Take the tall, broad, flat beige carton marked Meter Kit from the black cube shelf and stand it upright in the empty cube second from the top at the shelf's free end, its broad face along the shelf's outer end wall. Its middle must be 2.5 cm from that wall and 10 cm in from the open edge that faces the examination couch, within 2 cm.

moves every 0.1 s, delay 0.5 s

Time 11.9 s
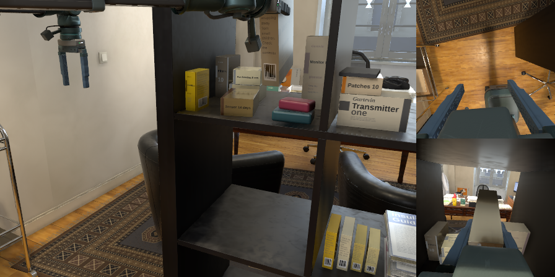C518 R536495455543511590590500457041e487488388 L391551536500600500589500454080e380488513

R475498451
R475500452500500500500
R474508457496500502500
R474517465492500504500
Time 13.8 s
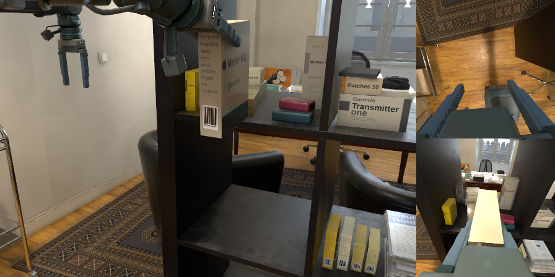C518 R508509408540533585590500457041e458488349 L391551536500600500589500454080e380488513

R499518499e500520500 L499518499e500520500
R499521499e500522500 L498522499e499522499
R498524499e500522501 L499525499e500522500
R498527499e500522501 L499528499e500522500
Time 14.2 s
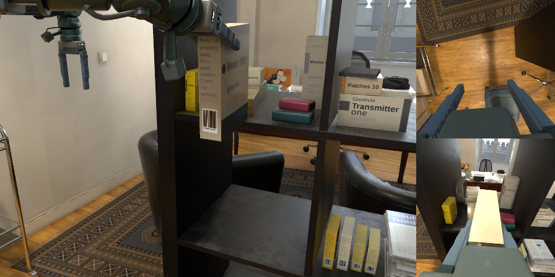C518 R508511408540533585590500457041e458490349 L391553536500600500589500454080e380490513

R499526499e500522501 L499528499e500522500
R499524499e501522501 L499528499e500522500
R499522499e500522500 L499527500e500522500
R499523499e500522500 L499528500e500522500
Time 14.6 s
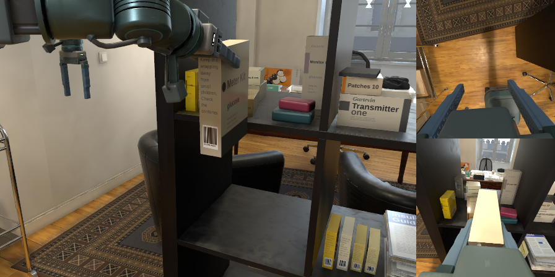C518 R508521408540534585590500457041e458501349 L391562536500600500589500454080e380501513

R499523499e500522500 L499527499e500522500
R499523499e500522500 L499527499e500522500
R499523499e500522500 L499527499e500522500
R499523499e500522500 L499527500e500522500
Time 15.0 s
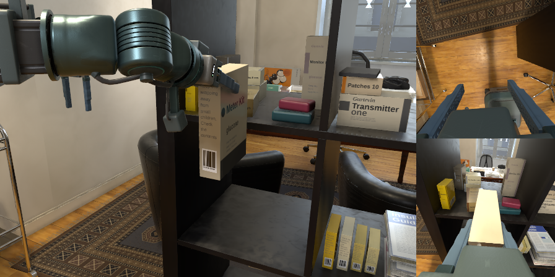C518 R508530408540535585590500457041e458508350 L391571536500600500589500454080e380508513

R498523499e500522501 L499528500e500522500
R498523500e500522501 L499528499e500522500
R499524500e500522501 L499528499e500522500
R499522499e500522500 L499526499e500522500
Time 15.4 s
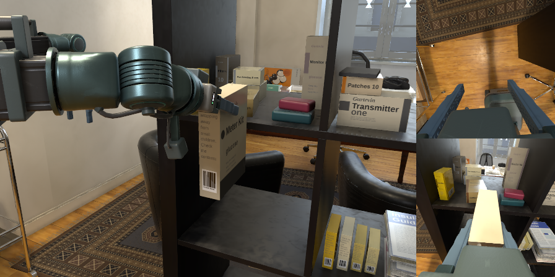C518 R508540408540535585590500457041e458518350 L391581536500600500589500454080e380518513

R499522499e500522500 L499527500e500522500
R499522499e500522500 L499527500e500522500
R499523499e500522500 L499527499e500522500
R499523499e500522500 L499527499e500522500
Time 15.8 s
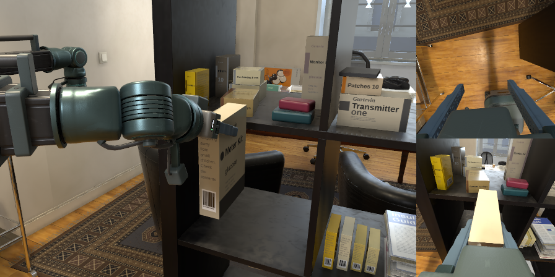C518 R508550408540535585590500457041e458528350 L391591536500600500589500454080e380528513

R499524499e500522501 L499528499e500522500
R499524499e500522501 L499528500e500522500
R499522500e500522500 L499527500e500522500
R499522499e500522500 L499527499e500522500
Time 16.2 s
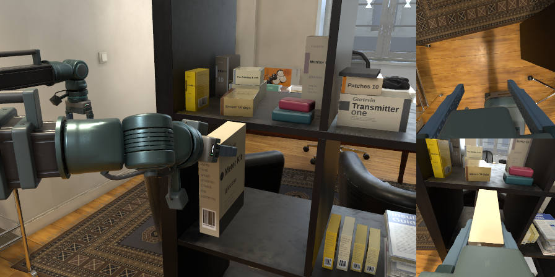C518 R508561408540535585590500457041e458541350 L391602536500600500589500454080e380541513

R499523499e500522500 L499527499e500522500
R499523499e500522501 L500527499e500522500
R499524500e500522501 L500528500e500522500
R499523500e500522501 L499527500e500522500
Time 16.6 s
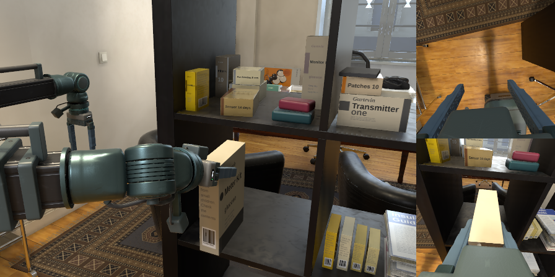C518 R508570408540535585590500457041e458548350 L391611536500600500589500454080e380548513

R499523499e500522500 L499528500e500522500
R499521499e500522500 L499526499e500522500
R499520499e499522500 L499524499e500522500
R499516499e499522499 L499520499e500522500
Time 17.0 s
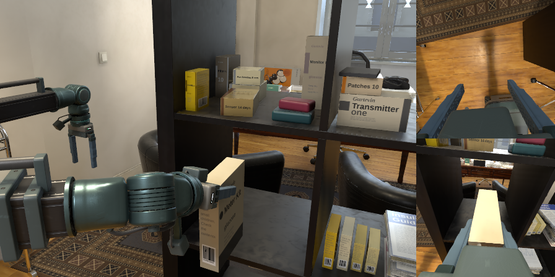C518 R508582408540535585590500457041e458561350 L391622536500600500589500454080e380561513

R499512499501500499500e499516499 L499514500e500516500
R499507499e500510500 L500508500e500510500
R499503499e500505500 L499503500e500505500
L499500499
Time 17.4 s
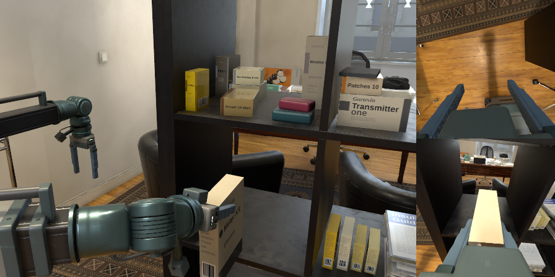C518 R508590408540535585590500457041e458568350 L391631536500600500589500454080e380568513

hold
R499497500
hold
hold
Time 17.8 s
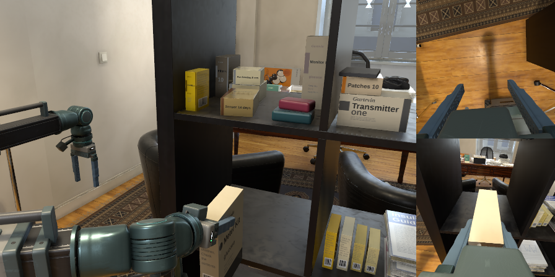C518 R508596408540533585590500457041e458575349 L391638536500600500589500454080e380575513

R495498508
R490498518500499500500
R485499527500498500500
R482499532500498500500
R480498536500498500500
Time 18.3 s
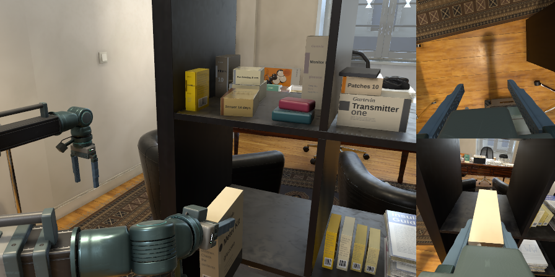C518 R508597408540533585590500457041e458576349 L391639536500600500589500454080e380576513

R480498537500498500500
R481498537500497500500
R483499537
R488499539500498500500
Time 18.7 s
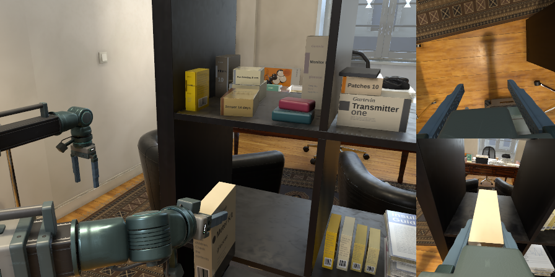C518 R502597419539534586591500459041e454576357 L391639536500600500589500454080e380576513

R493498538
R500498536
R504498535
R508498535
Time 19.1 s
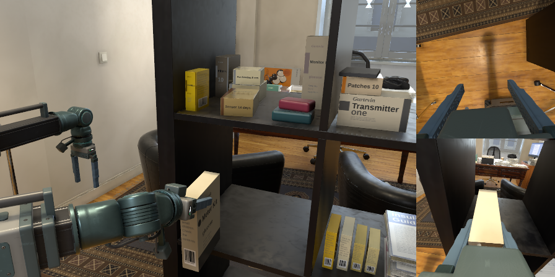C518 R495597433536534587592500461041e450576366 L391639536500600500589500454080e380576513

R509498533
R509498531500499500500
R507499527
R504502519498500500500
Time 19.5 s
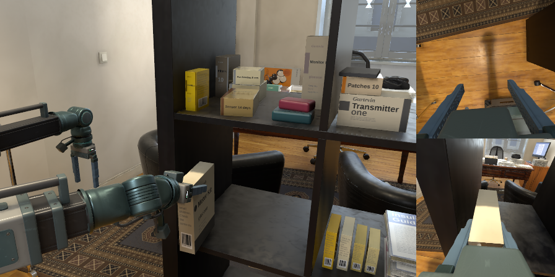C518 R493598450535535587593500462041e450576379 L391639536500600500589500454080e380576513

R502504512498500501500
R500503508498500501500
R500503506498500501500
R499501503
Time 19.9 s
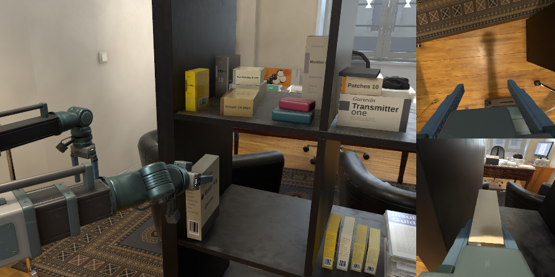C518 R497598464534535587593500463041e455576392 L391639536500600500589500454080e380576513

hold
hold
hold
hold
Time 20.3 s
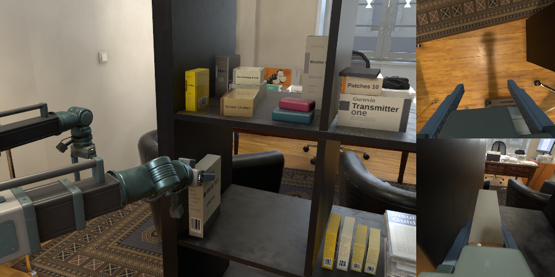C518 R498600470534538586593500463041e457576399 L391639536500600500589500454080e380576513

R499498499
hold
hold
R499499499
R499500499499500500510
R499500499499500500506
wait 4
R499499500
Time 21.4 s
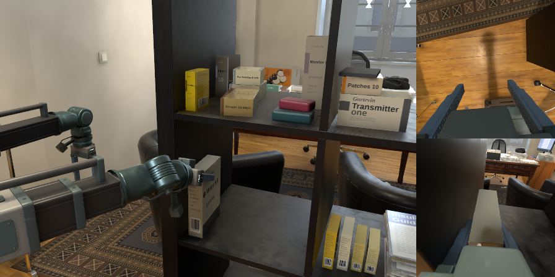C518 R498601470534539585593500463041e457576400 L391639536500600500589500454080e380576513

hold
R499499499
R496498494
R494498487
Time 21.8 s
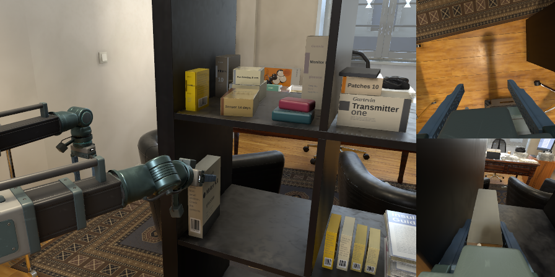C518 R498601470534540585593500463047e458576400 L391639536500600500589500454080e380576513

R491498479
R489498474
R488498471
R488498470
R490498467
R493499465
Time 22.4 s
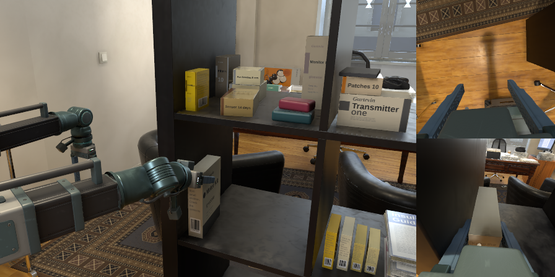C518 R496601465534540585593500463047e456576396 L391639536500600500589500454080e380576513

R497499464
R500499466
R501498472
R501498480
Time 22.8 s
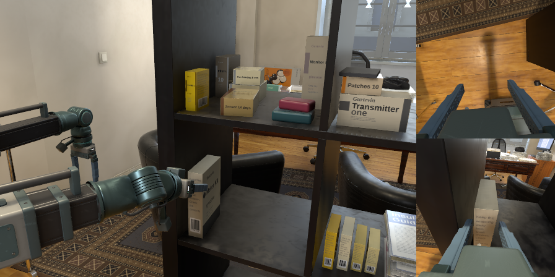C518 R492601454534540585593500463047e451576387 L391639536500600500589500454080e380576513

R501499489
hold
hold
hold
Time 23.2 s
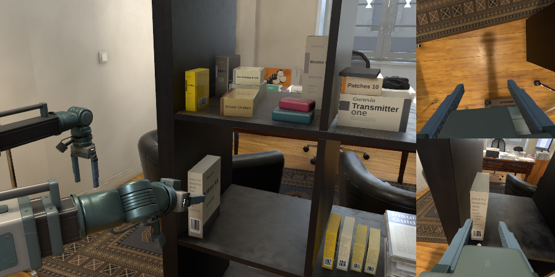C518 R492601439534540585593500463047e449576375 L391639536500600500589500454080e380576513

hold
hold
hold
hold
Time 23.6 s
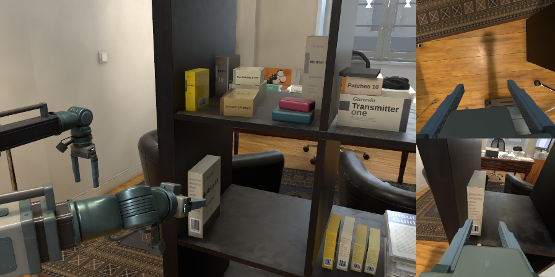C518 R492601436534540585593500463047e449576370 L391639536500600500589500454080e380576513

hold
hold
hold
hold
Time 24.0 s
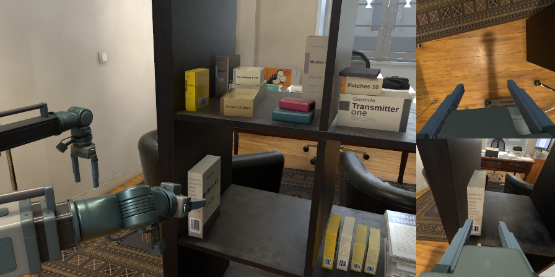C518 R492601436534540585593500463047e449576370 L391639536500600500589500454080e380576513

hold
hold
hold
hold
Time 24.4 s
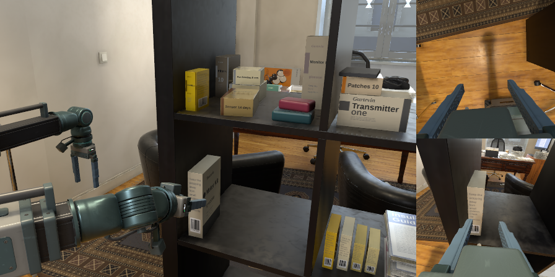C518 R492601436534540585593500463047e449576370 L391639536500600500589500454080e380576513

done
